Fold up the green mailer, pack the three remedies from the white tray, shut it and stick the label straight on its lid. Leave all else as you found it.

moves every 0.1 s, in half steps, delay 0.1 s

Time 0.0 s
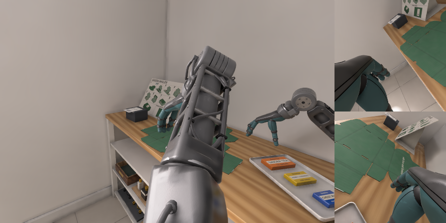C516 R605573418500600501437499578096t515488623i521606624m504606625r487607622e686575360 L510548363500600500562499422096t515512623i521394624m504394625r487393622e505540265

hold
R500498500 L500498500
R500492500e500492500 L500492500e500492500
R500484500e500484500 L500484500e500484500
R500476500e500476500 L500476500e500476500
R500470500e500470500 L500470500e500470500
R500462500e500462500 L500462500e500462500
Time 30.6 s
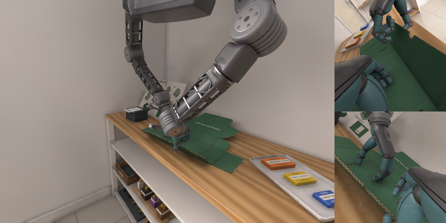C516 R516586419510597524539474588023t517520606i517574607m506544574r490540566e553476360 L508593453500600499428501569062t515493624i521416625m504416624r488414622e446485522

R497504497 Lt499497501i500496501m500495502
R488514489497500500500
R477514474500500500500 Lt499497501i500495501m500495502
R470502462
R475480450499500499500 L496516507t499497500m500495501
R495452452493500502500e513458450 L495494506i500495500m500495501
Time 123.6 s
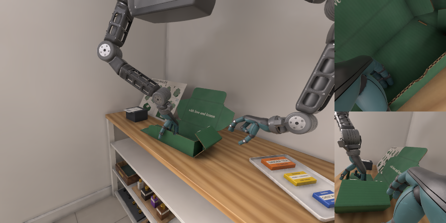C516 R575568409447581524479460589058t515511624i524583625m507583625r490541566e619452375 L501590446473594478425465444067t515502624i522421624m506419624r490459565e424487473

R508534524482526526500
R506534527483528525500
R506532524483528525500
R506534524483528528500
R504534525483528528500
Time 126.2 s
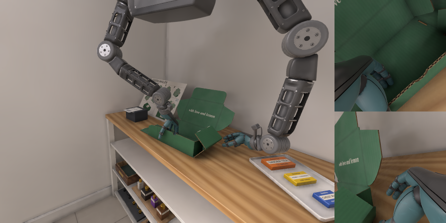C516 R572586432422550537543500591052t515515624i524581625m507582625r490540566e603477389 L501590446473594478425465444067t515502624i522421624m506419624r490459565e424487473

R469494531507500517500
R466496532508500518500
R469498526508500515500
R474502520505500510500
R479502514
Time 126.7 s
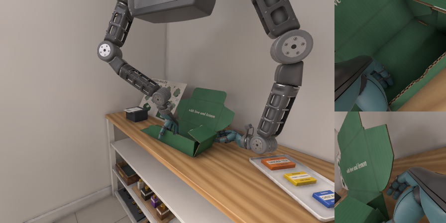C516 R564585440416537539542500591054t514512624i524581625m507581625r490540566e598482395 L501590446473594478425465444067t515502624i522421624m506419624r490459565e424487473

R485502511t501501501
R489500506501502501500
hold
hold
Rt502503500
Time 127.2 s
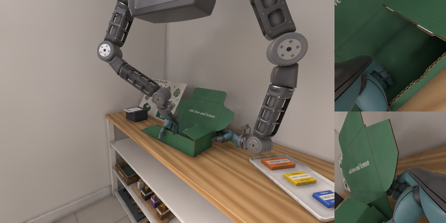C516 R562585442415535539542500591055t514511625i524581625m507581625r490540566e596484397 L501590446473594478425465444067t515502624i522422624m506419624r490459565e424487473

hold
R489502498499498499500t501505500i500495500m500495500
R482500490497494494500 L484528497
R478500483498490493500t501505500i500495500m500495500
R476500481498488493500t501504500i500496500m500496500
R478500483497490494500t502504500i500500501
R479498484498494496500t502505499i499498500
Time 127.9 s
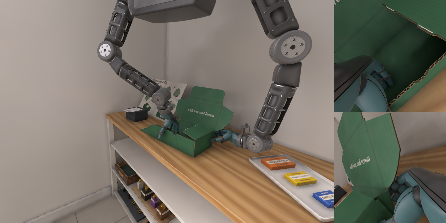C516 R560585439414539533536500593044t513517624i524576625m506575625r490540566e598482396 L501591446473594478425465444067t515503624i522422624m506419624r490459565e424487473

R481500483t503514497i499493499m500494498r500500497
R481500483t503519496i499489498m499491497
R478502486t503513497i499492498m500495498r500500497
R475500491t503508499i500492499m500496500r500500497 L485528492
R473500497t503500501i500496500m500498501
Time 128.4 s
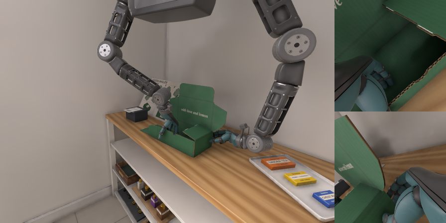C516 R557585436414541531533500594026t513529622i523571625m506569623r490540563e599481394 L501591446473594478425465444067t515503624i522422624m506420624r490459565e424487473

R470500500t502498501i500497500r500500497 L487526491
R468502503t503497501m500499500r500501497 L488526489
R465502506t503496502i500498500r500501498 L489526488
Rt503496501i500499500m500500501r500501500 L489526488
R466500505t503497501r500500502
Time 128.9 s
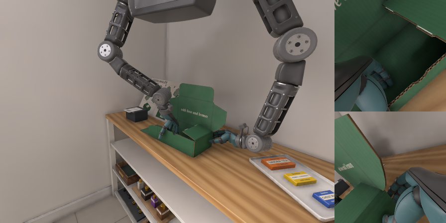C516 R557585436414542531534500594030t512526623i523572625m506570624r490541559e599481393 L502591446473594479425465444068t514504624i521423624m505420624r490459565e425487473

Rr500500503
R470502503500500503500t505500501i500499500r500499503
R472502501m500500499r500499503
R472502501500502503500
R476502500500516500500t505501501m500501500
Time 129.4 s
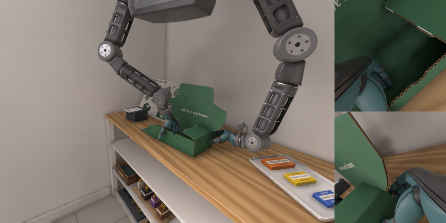C516 R556585436414542530533500594037t510520623i523573625m506571625r490541562e600481394 L502591446473594479425465444068t514504624i521423624m505420624r490459565e425487472

R480500498501532499500t505500501i501500500m500502500r500500502
R481500497501544496500t506499501i500501500m500503500r500500503
R484500499503546494500i500501500
R483498498501546493500t508501501m500502500r500500501e464506465
R482498500502544489500t509502501
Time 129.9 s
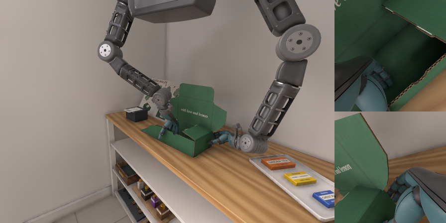C516 R557585435425545548554499584042t509517624i524574625m506574625r490540566e596480386 L502591446473594479425465443068t514504624i521423624m505420624r490459565e425487472

R479496500502544486500t511502501
R474496499505544483500t512502501
R472496499506540478500t513502501
R470494500506538476500t514501501
R470492500508532473500t515498501
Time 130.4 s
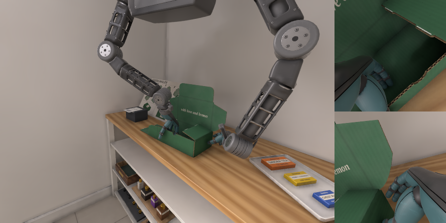C516 R557584432451553570577488563039t510521623i524575625m506575625r490540566e588481377 L502591446473594479425465443068t514504624i520423624m505420624r490459565e425487472

R469490499510528468500t516496501
R467488497508522464500t517493502
R464486498508516461500t518491502
R466484499508508461500t518488502
R465484500508500461500t519486502
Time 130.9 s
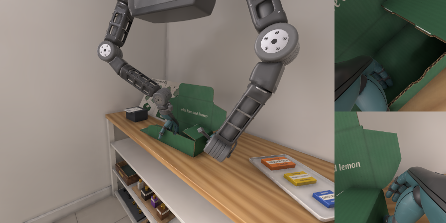C516 R555582430483558580580461545033t511527623i524575625m506575625r490540566e574484375 L502591446473594479425465443068t514504624i520423624m505420624r490459565e425487472

R466486502504494463500t520485501
R465486503504490463500t522484501
R465486503502486464500t523484501
R463488505501482466500t523485500e496508510
R466488505503476470500t525485500
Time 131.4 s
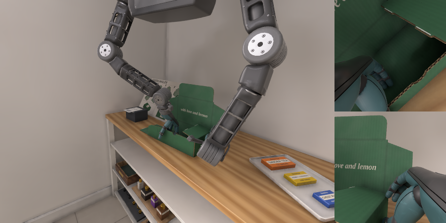C516 R552579429501559581559434547038t510522624i523575625m506575625r490540566e568486376 L502591446473594479425465443068t514504624i520423624m505420624r490459565e425487472

R469490504504470474500
R469492504503466479500t526488500
R471494506503464481500t526492499
R471494506502464483500t526494499
R472494504502464486500t525497499
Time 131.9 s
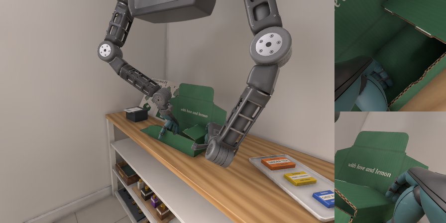C516 R549577429496559581526422557048t512512624i524575625m506575625r490540566e573485377 L502591446473594479425465443068t514504624i520423624m505420624r490459565e425487472

R475494507501462487500t524502499
R476496506498460490500t522505499
R478498507495460490500t521509499
R476498506494460492500t519512499
R479498505491462492500t517514499e555482517
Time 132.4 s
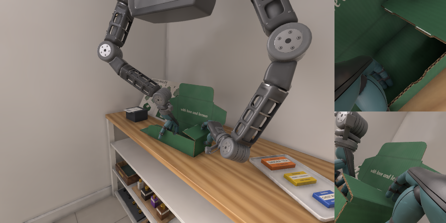C516 R546576429480563575494422563054t517506624i524575625m506575625r490540566e586482378 L502591446473594479425465443068t514504624i520423624m505420624r490459565e425488472

R479498505490462493500t516516499
R479498505487464491500t515518499
R476498506484464488500t502511500i500496500m500497500r500500499
R476498506479468487500t497508499i500496499r500500498
R478500507477472484500t497508499r500500497
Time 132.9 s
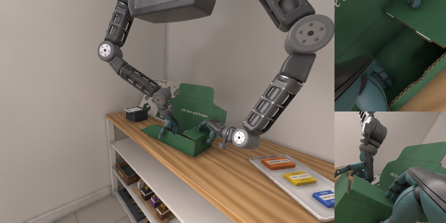C516 R544577430467574559465432565051t519508625i524574626m506575625r490540566e600475380 L502591446473594479425465443068t514504624i520423624m505420624r490459565e425487472

R483502507475476483500
R486504506475476480500
R488506508472480477500
R488506508472484475500t502509500
R488508508470488473500r500501499
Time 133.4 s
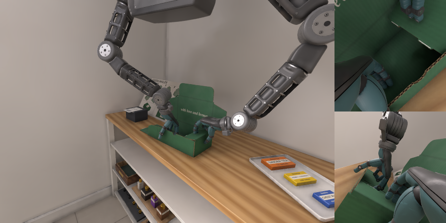C516 R541578430471589534441455567050t514507624i523571625m506573625r490540563e609468381 L502591446473594479425465443068t514504624i520423624m506420624r490459565e425488472

R486510506470492473500t501509500
R486510506472494475500
R488508505473492476500m500499499
R492506503481494483500t501511500i500499500r500500499
R496504499490498491500t501513500m500499500
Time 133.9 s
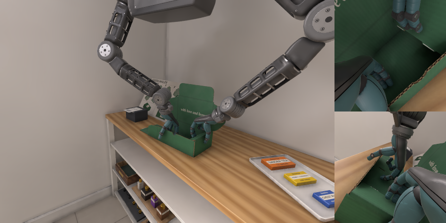C516 R539581431491599509429487570050t514507624i523571625m506572625r490541562e604467373 L501591446473594479425465443068t514504624i520423624m506420624r490459565e425487472

Rt502515500i500498500m500499500r500500498
Rm500498500
Rt502515499i500497500m500496499
Rt502515499r500501499
R496498502t502517498i499497499r500501498
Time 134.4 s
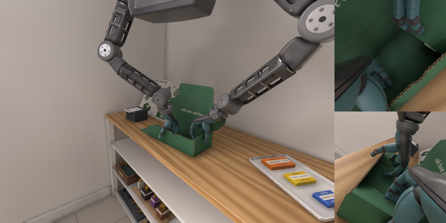C516 R540582431495600504428494570047t514509624i524569625m506571624r490541560e599468368 L501591446473594479425465443068t514504624i520423624m506420624r490459565e425487472

Rt502518498m500498499r500501498
Rt501515499i500499500m500499500r500501498
R496498502t501517499i500499500m500498500
R497500500t501520498i500497500m500497500r500500499
R500500497t502526496i499492498m500492498
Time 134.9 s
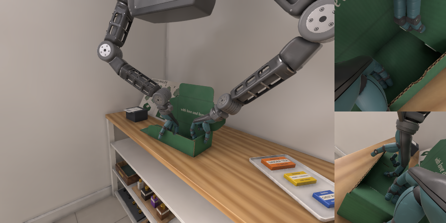C516 R540582431495600504428494570043t514510624i523567624m506569624r490543557e599468368 L501591446473594479425465443068t514504624i520423624m506420624r490459565e425487472

R501500496503500503500t502527495i499491498m500491498
R501500496t502527495i499491498m500492498
R501500499504500504500t503527494i500493499m500494499
R499500499504500504500t503527494i500493499m500494499
R499502499506500505500t503528493i500493498m500495499
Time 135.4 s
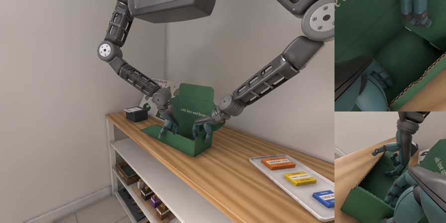C516 R541582429494600505428492569025t513519624i522559623m506560622r490543557e602467370 L501591446473594479425465443068t514504624i520423624m506420624r490459565e425487472

R499500499506500505500t503528493i499491498m500494499
R501500499506500508500t504527492
R500502497506500508500t504526492i499493498r500500499
R503502497507500507500i499494497 L490526491
R504502493509500508500t503523493m499496499 L488526492
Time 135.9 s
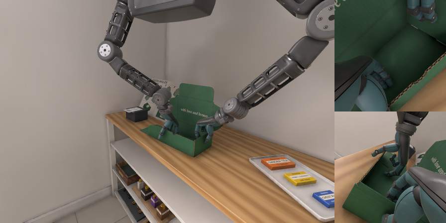C516 R543583428490599509429486569013t514527623i523555623m506555622r490543557e608466376 L501591446473594479425465443068t514504624i520423624m506420624r490459565e425487472

R504504493508498510500t503521493i498492496m499496498 L487526494
R505504494508498510500t503523493i498489496m499492497 L486524495
R503508494t503523492i498484494m499487495 L484524497
R503512494i498483494 L483524498
R503516494t503522493
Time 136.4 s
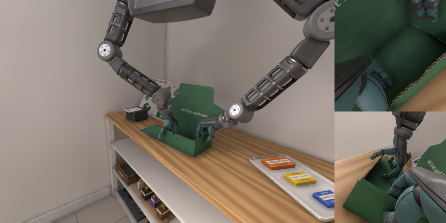C516 R544583427484597516430478568010t513532622i524557624m505557624r490543556e612466381 L501591446473594478425465444068t515504624i521422624m506419624r490459565e425487473

R504518493
R504522493t504524491i496487495
R505526491
hold
hold
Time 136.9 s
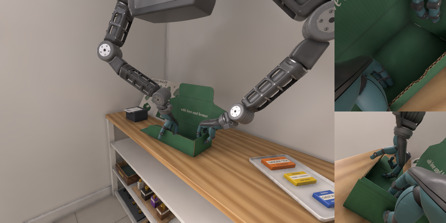C516 R544583426483597516430477568007t514534621i525556625m505556624r490543556e611466382 L501591446473594478425465444068t515504624i521422624m506419624r490459565e424487473

hold
R501522496496500496500
R501526496493500493500
R500528497491500489500
R500530497491498489500
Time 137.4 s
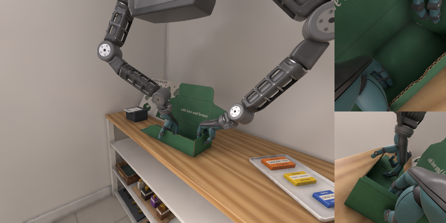C516 R544584426485598515430479568006t514535621i524555625m505556624r490543555e611467381 L501591446473594478425465444068t515504624i521422624m506419624r490459565e424487473

R500528497490500491500
R500526497488500492500
hold
hold
hold
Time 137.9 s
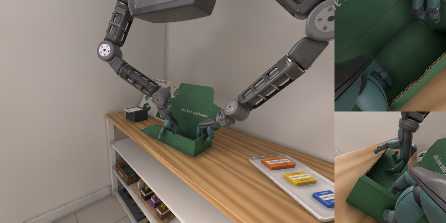C516 R544585426492599509429488569003t514535621i524553624m505553623r490543554e607467375 L501591446473594478425465444068t515504624i521422624m506419624r490459565e424487473

R501518496500500503500
R501508496503500506500
R501504496505500507500
R501498496503500506500
Re512498516
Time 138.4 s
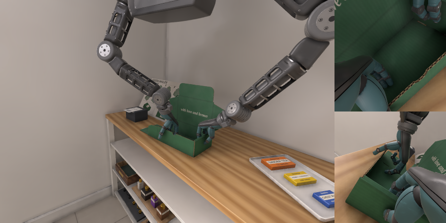C516 R544584426489599512429484569003t514535621i524553624m505554624r490543556e609466377 L501591446473594478425465444068t516504624i521422624m506419624r490459565e424487473

R500500497501500501500
Rt503512496i497492496m501493496r500501500
Rt503511497i498493497
hold
Rt503515496i498490497m499490496
R500500497
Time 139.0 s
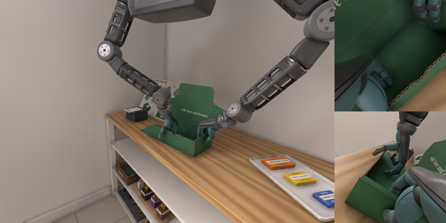C516 R544584426489599513429483569004t514535622i524554625m506554624r490544556e610466379 L501590446473594478425465444068t516503624i521422624m507419624r490459565e424487473

R500504497499500499500t502511497i498491497m500492497
R503512497497500497500t502509498i499493497m500493497
R504518496496500496500t502508498
R504524493494500495500
R504526493494500495500t502510498m500494498
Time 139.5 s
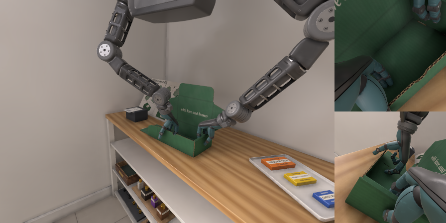C516 R544585426490599511429485569004t515534623i524553625m505554625r490544555e610466379 L501590446473594478425465444068t516503624i521422624m507419624r490459565e424487473

R505526491493500493500
R505524491t501509497i498494498
Rt501509497i498495498m500495497
R505522491494500500500
Rt501508498m500496498
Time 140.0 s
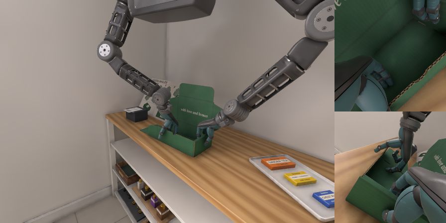C516 R544585427494599510428489569005t515534623i524553625m506553625r490544554e607467375 L501590446473594478425465444068t516503624i521422624m507419624r490459565e424487473

hold
hold
R507526490r500500502
R507530490
R508532488t501508498
R508534488
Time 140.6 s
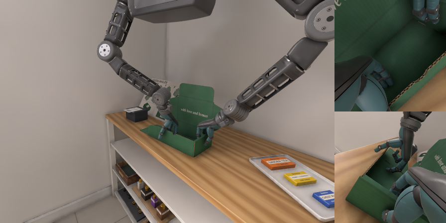C516 R544585427494599510428489568005t515533623i523553625m506553625r490543554e606467375 L501590446473594478425465444068t516503624i521422624m507419624r490459565e424487473

hold
hold
hold
R507522490497502506500t501515495i498492497m499493496
R505512491502502507500t502525490i497487495m499489494r500499503
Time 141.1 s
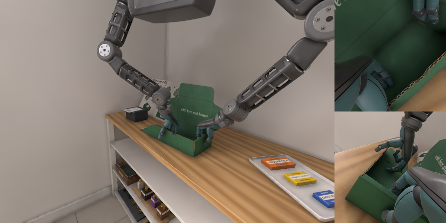C516 R544585427495599511427489568005t516533623i523553625m506553624r490543554e606467374 L501590446473594478425465444068t516503624i521422624m507419624r490459565e424487473

R503504494503500508500t502525490m499488494
R501500496503500508500t502526489i497485494m499487493r500500501
R501498499
R501500499500500503500
R500500497
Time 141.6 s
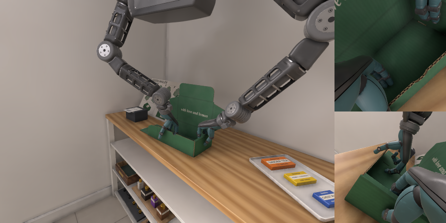C516 R545585427492599514428484567004t516534623i525552625m509553625r490544556e609467377 L501590446473594478425465444068t516503624i521422624m507419624r490459565e424488473

Rt502523491i496488494m496489494
Rt501519493i496490495m496491495
Rt502522491i496488494m498489494
Rt502518494i497490496m500491496
Rt502521492i497489495m499490494
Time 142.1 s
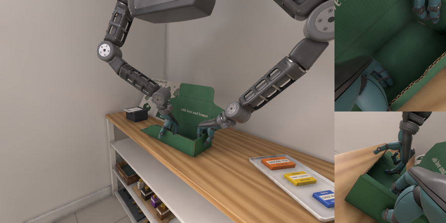C516 R544585427491599514428484567004t516534623i524552625m506553625r490544555e609467378 L501590446473594478425465444068t516503624i521421624m507418624r490459565e424487473

R500504497t501518494i497490496m498491495
R501510496499500499500t501514495i498492497m499493496
R503518494497500497500t501513496
R503524494496502496500t501512496i498493497m499494497
R504526493494502497500t500510497i498494498m500495498
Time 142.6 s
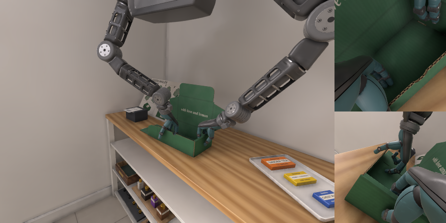C516 R544585427492599514427485567004t516533623i524552625m506553625r490544555e608467377 L501590446473594478425465444068t516503624i521422624m507418624r490459565e424487473

R504526493493500496500t500509498
Ri499495498m500496498
Rt500508498
hold
R505524491496502502500m499497499
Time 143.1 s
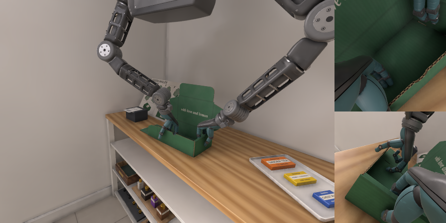C516 R544585427495599513427488567005t516532624i523552625m507552625r490543554e606467375 L501590446473594478425465444068t516503624i521422624m507419624r490459565e424487473

Rt499507498i499496499
hold
hold
R505528491
R505532491
R507532490
